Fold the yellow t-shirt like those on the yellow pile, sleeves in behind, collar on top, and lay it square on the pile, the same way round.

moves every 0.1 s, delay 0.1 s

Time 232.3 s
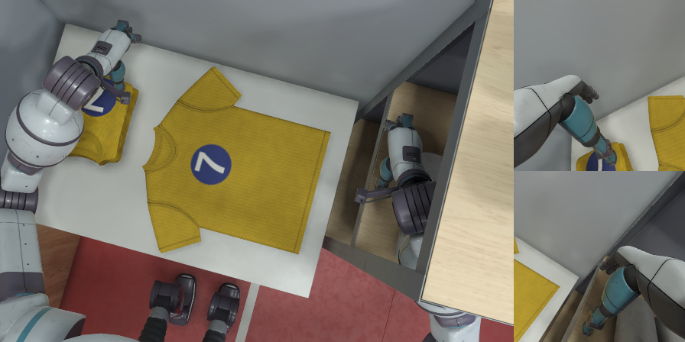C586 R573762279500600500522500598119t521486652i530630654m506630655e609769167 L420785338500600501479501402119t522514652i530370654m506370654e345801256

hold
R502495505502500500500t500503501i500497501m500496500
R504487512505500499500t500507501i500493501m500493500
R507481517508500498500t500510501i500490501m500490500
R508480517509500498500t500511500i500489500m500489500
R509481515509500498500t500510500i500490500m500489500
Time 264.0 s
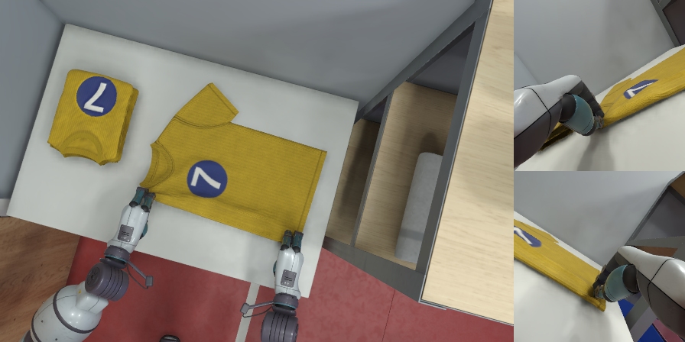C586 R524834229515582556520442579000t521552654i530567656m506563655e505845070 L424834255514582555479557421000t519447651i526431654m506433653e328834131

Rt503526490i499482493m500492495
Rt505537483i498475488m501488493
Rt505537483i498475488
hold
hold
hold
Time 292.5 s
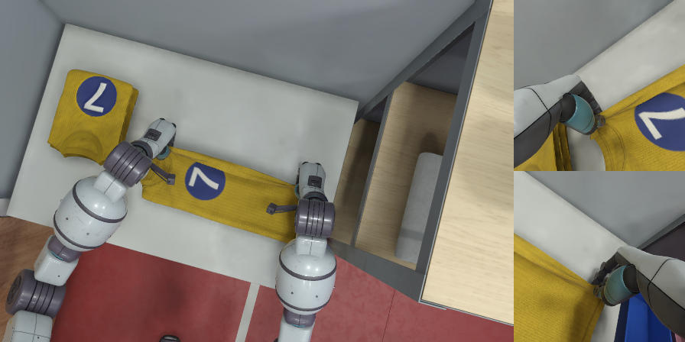C586 R534830264495599484527517595000t524555651i535570655m506566652e522822147 L436830292496599484472483406000t523447652i525427655m506435652e361807195

R501506505 L502506505499499501500
R501506505499501501500 L501505505
R502506504499501501500 L501504505
R502505504499500500500 L500505505499500500500
R501505504 L501505505499500501500
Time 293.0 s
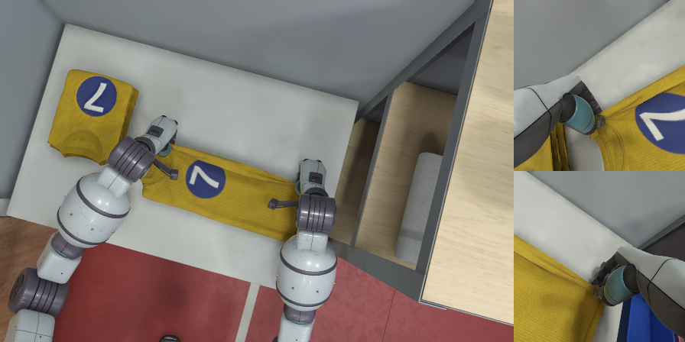C586 R534832266494598482527519594000t524555651i535570655m506566652e522821149 L437832294495598482473481406000t523447652i525427655m506435652e363806196

R501505505499500500500 L501505506
R502506505 L501505505
R502505504 L501505504499500500500
R501503502500500500500
L500501501
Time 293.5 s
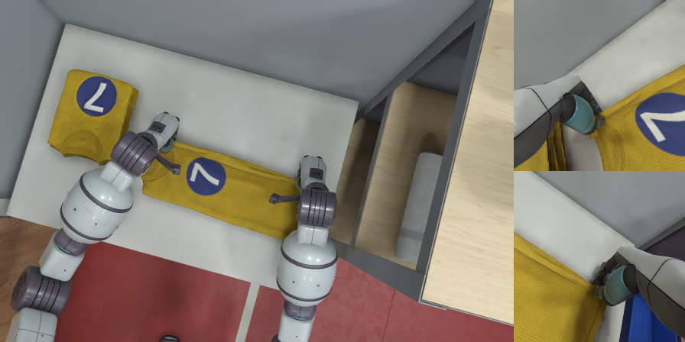C586 R535835269494598480527520594000t524555651i535570655m506566652e522820150 L437835296494598480473479406000t523447652i525427655m506435652e365805197

hold
hold
hold
hold
Le490491506
Le480483511
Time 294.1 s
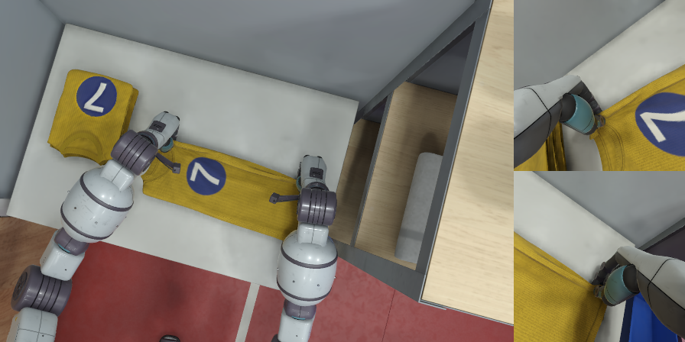C586 R535835269494598480527520594000t524555651i535570655m506566652e522820150 L438835297494598480473479406000t523447652i525427655m506435652e366805197

L498499501500499500500e477478513
Le478478512
L499500501e479476512
L499501500500500500500e480475512
Le482474512
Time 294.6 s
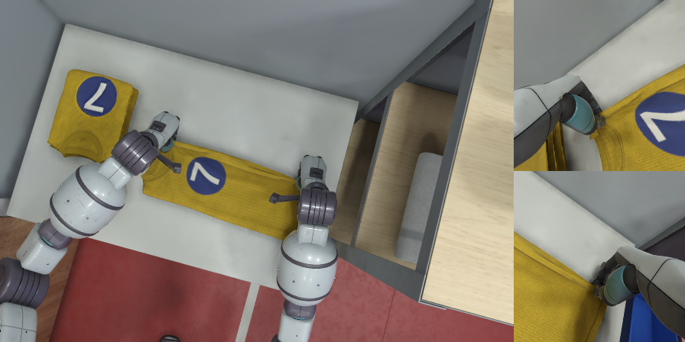C586 R535835269494598480527520594000t524555651i535570655m506566652e522820150 L438836297493598480474479406000t523447652i525427655m506435652e355794203

L499499501e484474511
R500500501t502526488 L499499501m500506497e486476510
R500500502t500512494i495489495m500503500 L499500502t501486493i504515494m500496500
R501500503t498483502i495512500m499521503e507496501 L500500503t499515501i505491500m500486502
R501499503t498464503i497526500m499529503e512494500 Lt498534502i503480500m500470503e504503499
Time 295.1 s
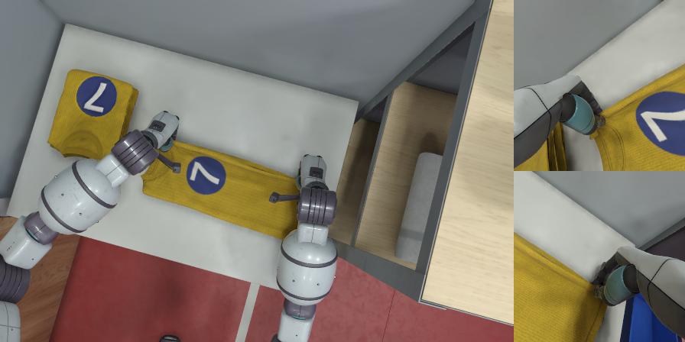C586 R535835269494598480527520594000t523555651i533571655m506568652e522820151 L438835297493598480473479406000t524447651i527427655m506433652e348783209

R502499502t499459503i498529500m500525502e512494500 L501498503t497540502i502476500m500473502
R500500501t499472501m500517500e506497501 L501500501t498528501i501478500m500481501
R501498501t500489500i499508500e503498501 L500498502t499511500i501489500m500490500
R499496501500501501500t500498500 L501497500500501500500i500496500
R500494500500502500500m500501500 L501494500500502500500
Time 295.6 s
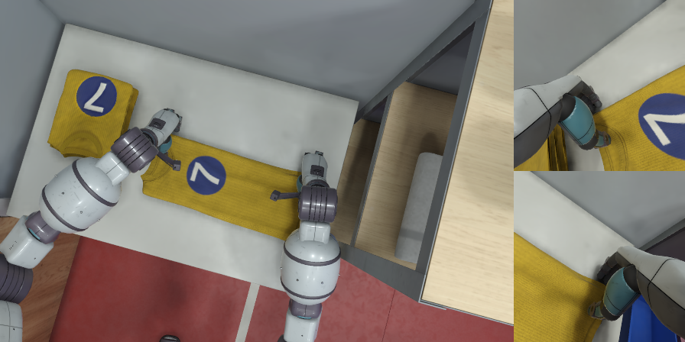C586 R536835270494598480527521594065t521515654i530601655m506600655e526818151 L438835298494598480473479406064t521485654i530400655m506401655e349783208

R500491499501503500500 L502490499501504499500
R500487498501504500500 L502487499501506499500
R499485498502506500500 L503485498501507499500
R500485499502507500500 L503485498501508499500
R500487498502507500500 L503487498502508499500
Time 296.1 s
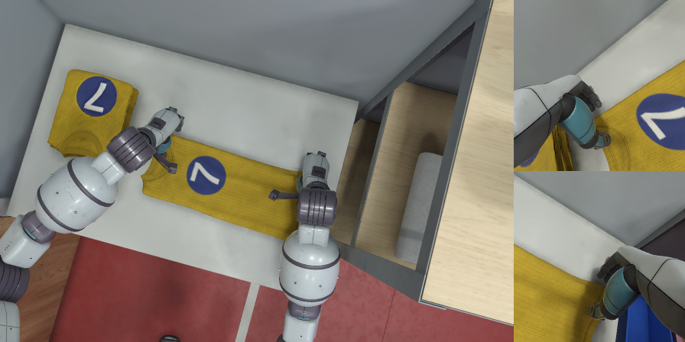C586 R535829270492598483535518592065t521515654i529600655m506600655e525818151 L439829297493598482464481409065t521485654i530400655m506400655e348782209

R500488498501507500500 L504489498502508499500
R498491496501507500500 L506491497501509499500
R497492494502508500500 L508492497500509499500
R495493490502509500500 L511494495500510499500
R493493488502510500500 L515494493501511498500
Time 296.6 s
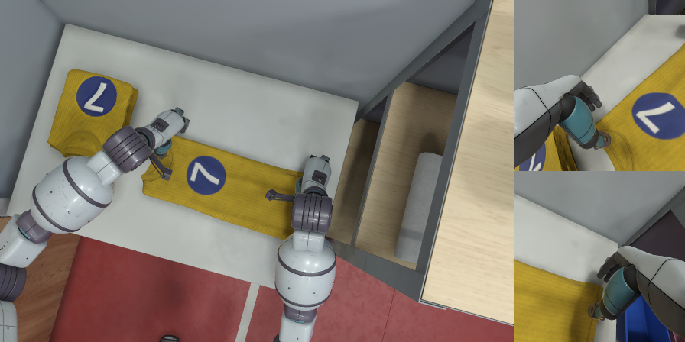C586 R534823268490599488547515587065t521515654i529600655m506600655e523819151 L442823296492599486449484415065t521485654i530400655m506400655e347780210

R490493485502511500500e500507491 L518494492501512498500
R488493482501512500500e507506488 L519494492500513499500
R488494480501512500500e503507488 L522494491500513499500
R487494480502513500500 L524494490501513498500
R486494479502513500500 L525495489501514498500e510497504
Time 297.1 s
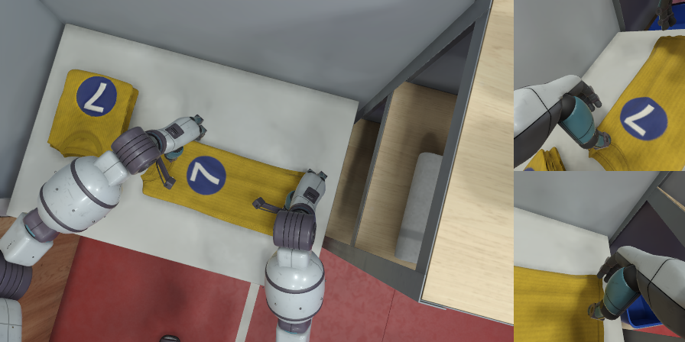C586 R529819259488599495565512575065t521515654i529600655m506600655e523823145 L453820292492599489431486429065t521485654i530400655m506400655e351779211

R485495478501513500500 L525495489500514498500
R486496479501512500500e497507490 L526495489500514498500
R486498480501512500500e506504489 L526497489500514498500
R488498482501512499500e503504491 L525498489500513498500
R488499483501511499500 L526498488500513498500
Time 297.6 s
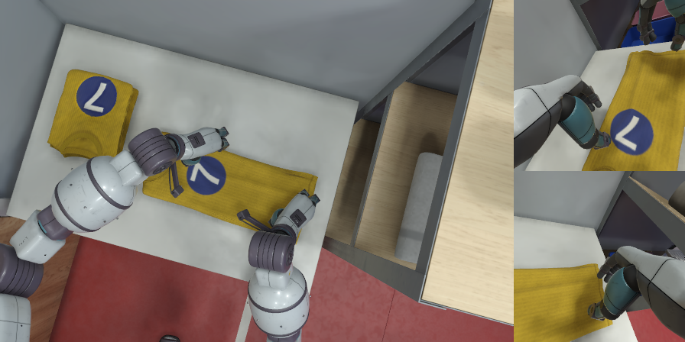C586 R521817248488599502581509558065t521515654i529600655m506600655e520828139 L466818286493599493414490450065t521485654i530400655m506400655e358778213

R488500485501510499500 L523498488499513498500
R489500487501510499500e478509496 L522498489499512498500
R490500488501510499500e456514498 L521500490500511498500
R490501487501510499500e446514498 L520500489500511498500
R489501487501510499500e451511497 L518500489500511499500
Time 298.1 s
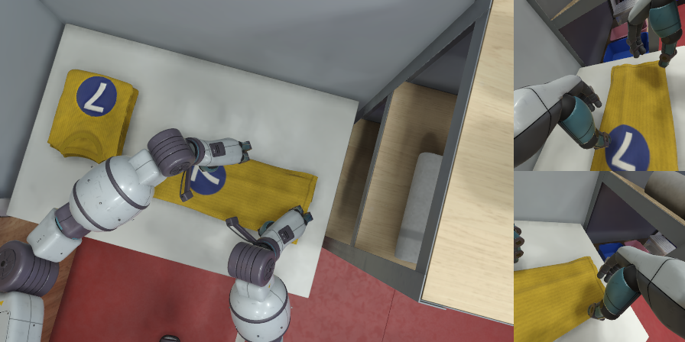C586 R516817240490599508591506542065t521515654i529600655m506600655e509833136 L479817280494600494405493470065t521485654i530400655m506400655e366779215

R490501487501509498500e459508496 L519500489500511499500
R490502488501509498500e464506495 L521501487499511498500
R491502488501509498500e468504495 L519501488499511498500
R491502489501509498500e472503495 L519500488499511498500
R490503489500509498500e474503494 L518502487499510499500
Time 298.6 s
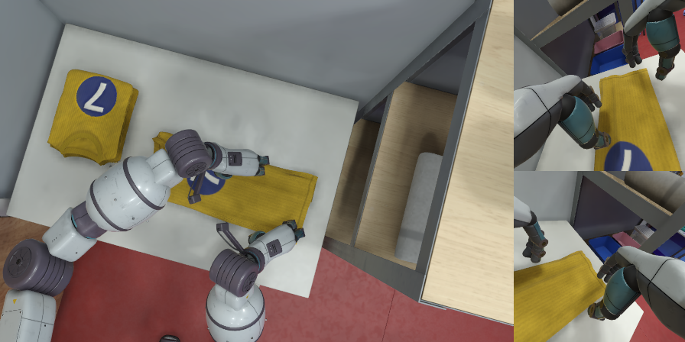C586 R511817234494599512597503525065t521515654i529600655m506600655e487837133 L489817274496600495401496491065t521485654i530400655m506400655e375779215

R491503490500509498500e476502494 L519502486500510499500
R491503490501509498500e477502494 L519501487500510498500
R491504490501508499500e478502493 L518502487499510498500e514494502
R491504490501508499500e480501493 L517502486499510499500e514493503
R491504491500508498500e482501493 L518501486499510499500e516496501
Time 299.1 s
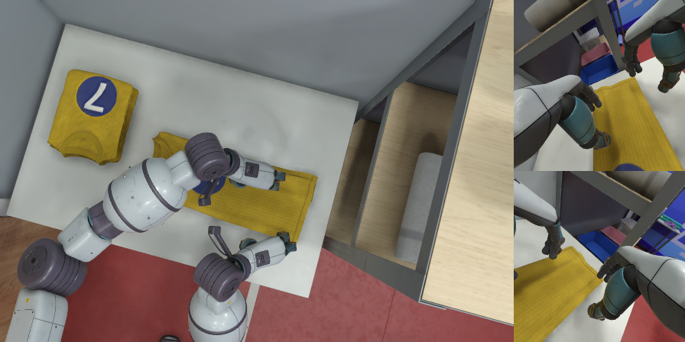C586 R506819228498599515600500509065t521515654i529600655m506600655e474839130 L499818267498600494400498510065t521485654i530400655m506400655e383778216

R492506491500508498500e485501493 L519504485499510499500
R495503495e491500496 L518503486499509499500
L518503485499509499500
L518505485499509498500
L517505486499509498500
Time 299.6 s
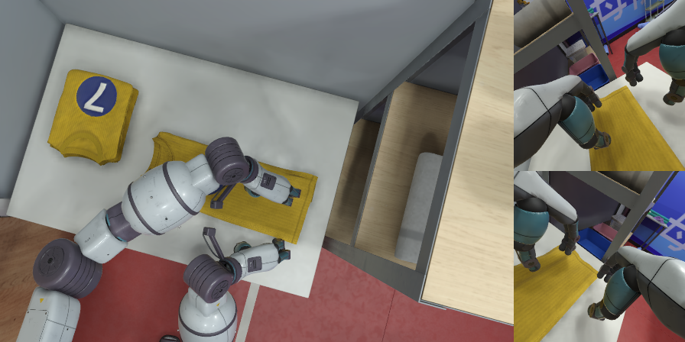C586 R503820225502599515600498501065t521515654i529600655m506600655e468839127 L509820259499600493404501527065t521485654i530400655m506400655e393777215

L509503491
L503500497500502500500
hold
L500500500
hold
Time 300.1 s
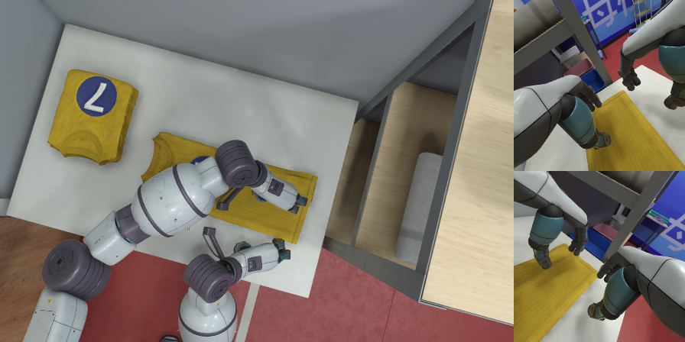C586 R503820225502599515600498501065t521515654i529600655m506600655e468839127 L513821256499600493406502534065t521485654i530400655m506399655e397778214

B502504500
B507510500
B512517500
B516524500
B519529500
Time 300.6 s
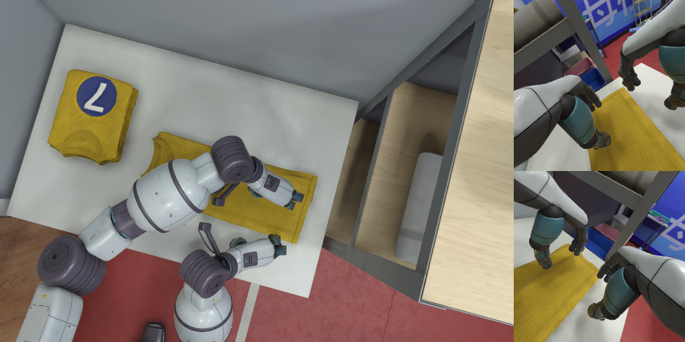C586 R500820229501599516600499501065t521515654i529600655m506600655e465839130 L509821260499600493406502533065t521485654i530400655m506399655e394778217

L499500501 B521532500
B523534500
B523534500
B521532500
B519529500
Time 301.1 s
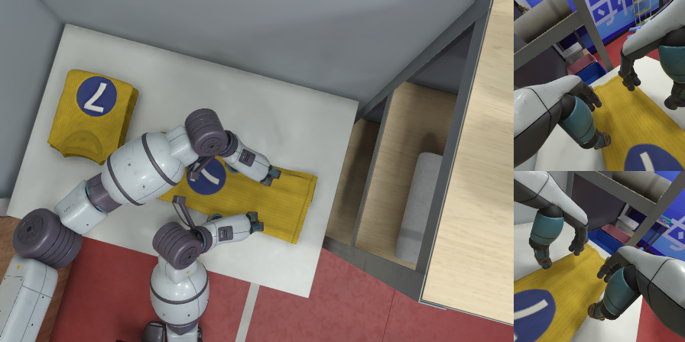C586 R485820245502599515600498501065t521515654i529600655m506600655e450839145 L494821276500600493406502533065t521485654i530400655m506399655e380778232

B516524500
B512518500
B507511500
hold
hold
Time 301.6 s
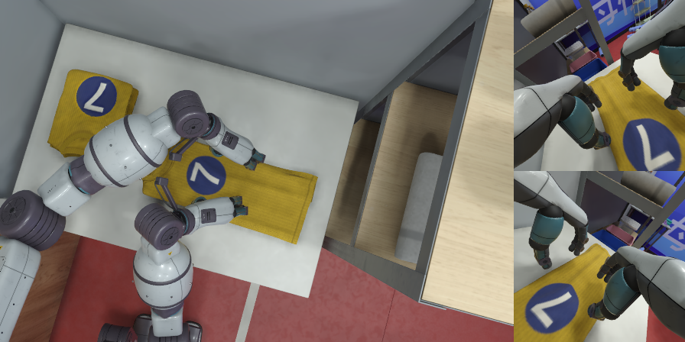C586 R476821254502599515600498501065t521515654i529600655m506600655e441839155 L485821285500600492406502533065t521485654i530400655m506399655e370778242

R501500498 L501500498 B500500500
R501505498500500499500e504502496 L501504498
R499510498e507504492 L500509498500501499500
R500511496500501499500e509505490 L500511496
R501510495500501499500e509504491 L502510495
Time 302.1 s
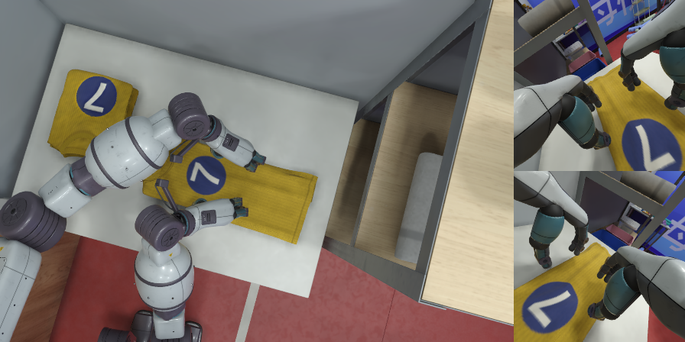C586 R476823253503599515600497500065t521515654i529600655m506600655e442840153 L486824284500600493406503534065t521485654i530400655m506399655e370779242

R501510496500501499500e509503491 L502509495500501500500
R500510497e508503492 L501509496
R500510498500500499500e508503493 L500509498
R500509499e508503494 L500510499
R500508500e508502496 L500508500
